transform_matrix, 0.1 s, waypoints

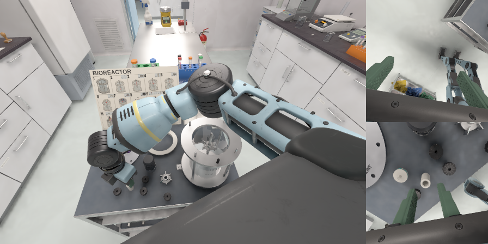R 428 54 81, -1 0 -100, -80 -60 1, 36. L 308 411 386, 0 0 -100, 0 -100 0, 110. Base. Head -26 47. Camera 149 -35 619, 61 -30 -74, -44 -90 0
right matrix: 0.598 -0.802 -0.007 0.428 -0.802 -0.598 -0.001 0.054 -0.003 0.006 -1.000 0.081; gripper: 0.036
left matrix: 1.000 0.001 0.001 0.308 0.001 -1.000 -0.001 0.411 0.001 0.001 -1.000 0.386; gripper: 0.110
base: 0.000 0.000 0.000
head: -0.460 0.826

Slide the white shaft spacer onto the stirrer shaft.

right matrix: 0.598 -0.802 -0.003 0.429 -0.802 -0.598 0.002 0.055 -0.004 0.001 -1.000 0.076
left matrix: 1.000 0.000 0.001 0.308 0.000 -1.000 0.000 0.410 0.001 0.000 -1.000 0.386
head: -0.449 0.824
